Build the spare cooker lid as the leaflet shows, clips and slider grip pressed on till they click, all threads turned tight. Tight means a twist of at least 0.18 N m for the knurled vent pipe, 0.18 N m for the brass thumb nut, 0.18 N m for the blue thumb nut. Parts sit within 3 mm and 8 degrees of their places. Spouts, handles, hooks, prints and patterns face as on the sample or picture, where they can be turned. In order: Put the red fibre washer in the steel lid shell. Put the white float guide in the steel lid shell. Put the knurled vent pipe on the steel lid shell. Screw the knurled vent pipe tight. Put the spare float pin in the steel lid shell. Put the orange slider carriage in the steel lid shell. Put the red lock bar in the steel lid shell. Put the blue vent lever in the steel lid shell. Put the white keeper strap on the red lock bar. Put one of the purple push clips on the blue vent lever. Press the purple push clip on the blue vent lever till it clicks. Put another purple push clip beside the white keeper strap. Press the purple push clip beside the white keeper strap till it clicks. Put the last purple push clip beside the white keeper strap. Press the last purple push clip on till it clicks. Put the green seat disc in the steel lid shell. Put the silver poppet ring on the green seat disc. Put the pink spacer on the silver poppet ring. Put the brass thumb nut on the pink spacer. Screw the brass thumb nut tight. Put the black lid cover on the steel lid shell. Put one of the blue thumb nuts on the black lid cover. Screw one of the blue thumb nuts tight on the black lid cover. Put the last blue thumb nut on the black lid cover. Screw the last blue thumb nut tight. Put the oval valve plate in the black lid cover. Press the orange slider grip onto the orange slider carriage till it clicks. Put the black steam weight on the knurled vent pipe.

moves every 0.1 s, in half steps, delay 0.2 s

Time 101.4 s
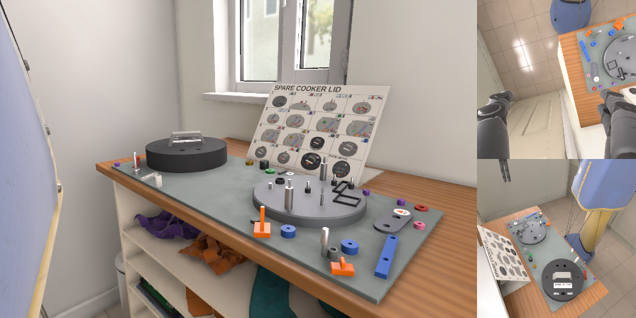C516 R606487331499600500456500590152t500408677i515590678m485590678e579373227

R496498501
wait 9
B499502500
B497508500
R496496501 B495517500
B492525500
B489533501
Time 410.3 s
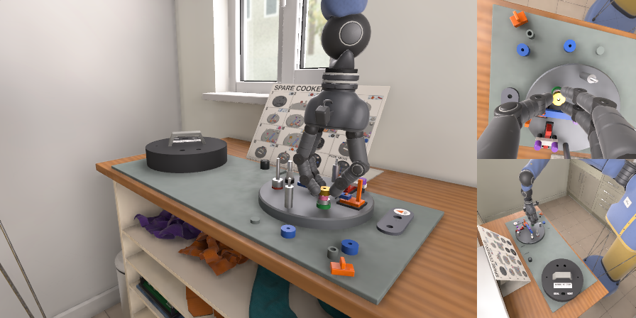C516 R544552382497600502426496567012t500483677i515516678m485518678e517433282

R496498501500596500500
R496498501499596499500
R496498501500596500500e502520496
R496498501500594500500
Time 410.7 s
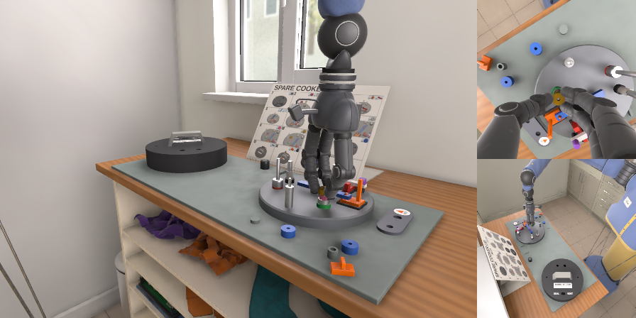C516 R544552382499600504488496599012t500483677i515517678m485518678e517437279

R496496501500594500500e501514499
R494498503500596500500
R497498503500596500500e503512503
R497498503500596500500
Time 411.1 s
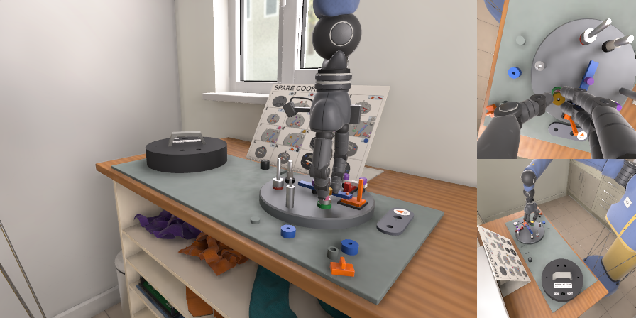C516 R543552383501600503556497583012t500483677i515517678m485518678e517440279

R497498503500590500500
R496498501500560500500
hold
hold
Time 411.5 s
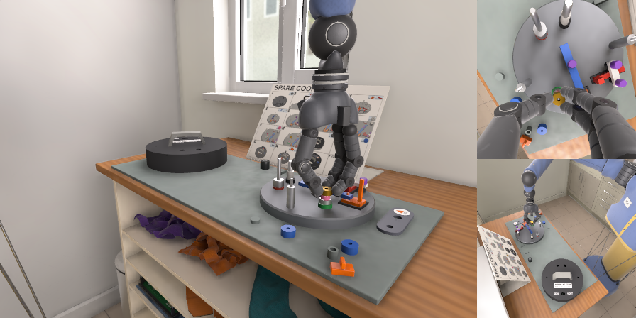C516 R543552383503600501596497527012t500483677i515517678m485518678e518443280

hold
R497498500499492499500t500505498i500495498m500496498e500488503
R499498501499484499500t500501500i500499500m500499500e499480501
R499496501500470500500t500499500i500501500m500502500
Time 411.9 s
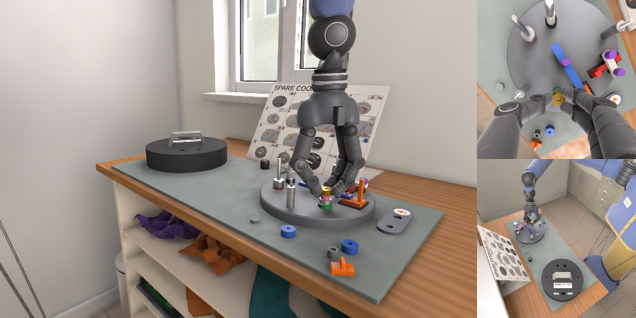C516 R543552383503600501598497517012t500483677i515517678m485518678e518443280

R500498500500456500500t500498500i500503500m500503500
R500498500500434500500t500496500i500504500m500504500e497492494
R500496500500416500500i500504500m500504500
R500494500500408500500t500497499m500501500
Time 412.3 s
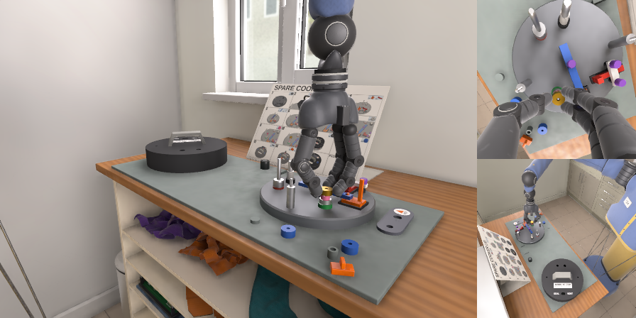C516 R543552383503600501593496538016t500481677i515518679m485519678e518440280

R499496501500406500500e497488497
R499498501500404500500
R500496500499404499500
R500496500499406499500e500488506
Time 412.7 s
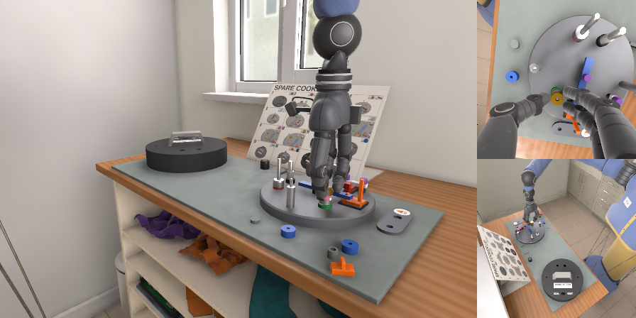C516 R544552383501600503550496587023t500477676i515522679m485522678e517437279

R499498501500406500500i500500499
R499498501500406500500e500486508
R500496500500404500500
R500494503500406500500
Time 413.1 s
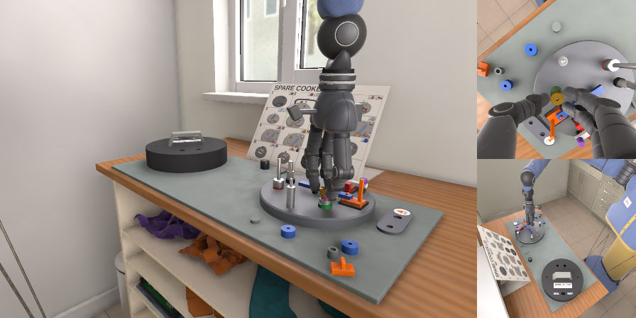C516 R544552383499600504481496598023t500477676i515522679m485522678e517434281

R499498501499406499500e502484520
R497498503499406499500
R497496503500406500500e501480518
R497496503500404500500
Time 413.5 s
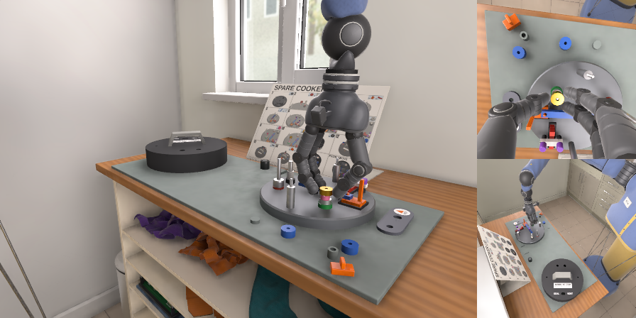C516 R545552383497600502421496561023t500477676i515522678m485522678e517430284

R498496504500402500500
R498496504500402500500e499478523
R497498503499402499500
R496496504500402497500
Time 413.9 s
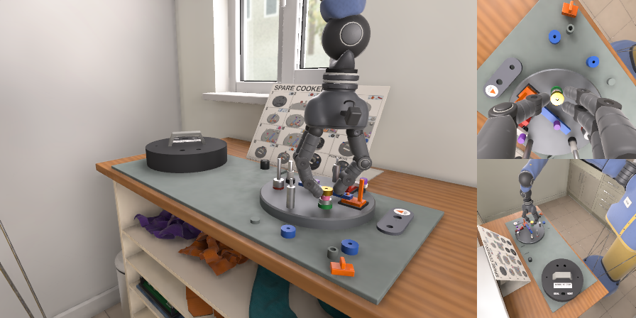C516 R545552383496600500400496494023t500477676i515522678m485522678e517426288

R496496504500402500500e498478518
R496498501500402500500
R496496501500402500500e497476517
R494496500500402500500
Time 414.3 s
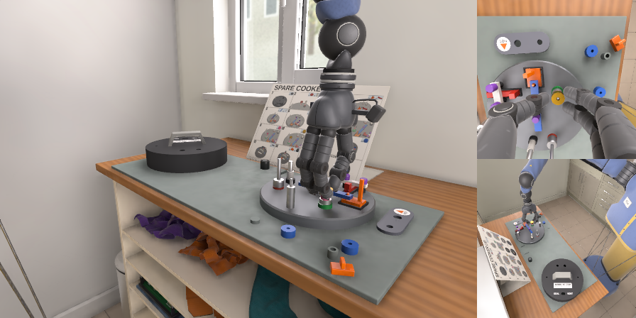C516 R545552384497600497430496428023t500477676i515522678m485522678e516420292

R494496503500402500500
R494496503499400499500e494476514
R496496501499402499500
R494496500500402500500e493478507
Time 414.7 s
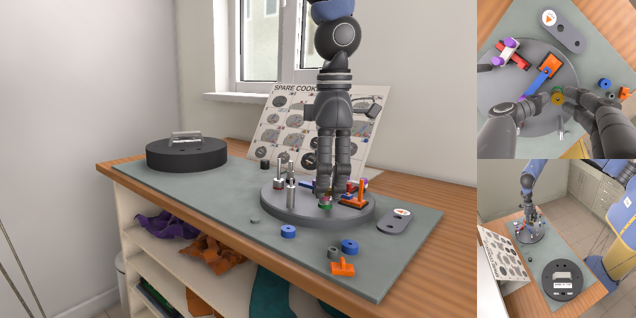C516 R544552384499600496497496400023t500477676i515522678m485522678e515414295

R494496500500402500500
R496498498500402500500e493478504
R497496500500402500500
R496496498500424500500
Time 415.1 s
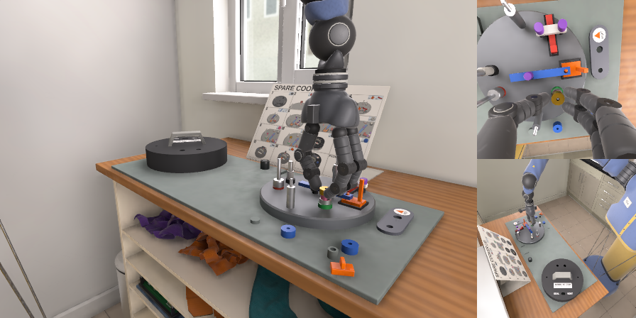C516 R544552384502600497565496424023t500477676i515522678m485522678e513408298

R496498498500462500500
hold
hold
hold
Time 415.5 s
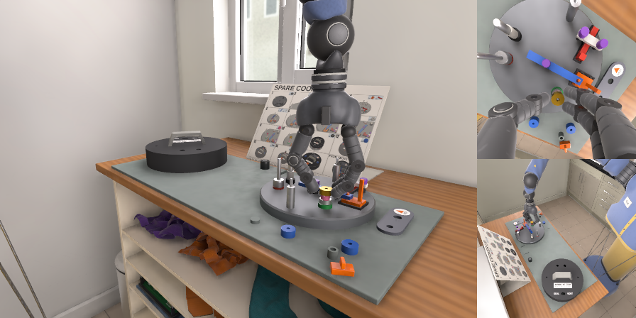C516 R544552384503600499595496468023t500477676i515522678m485522678e512404298

R497496503500524500500t500504500i500496500m500495500e507522490
R497496503500550500500
R499498501500574500500i500496500m500495500
R500498503500590500500t500501500i500496500m500495500
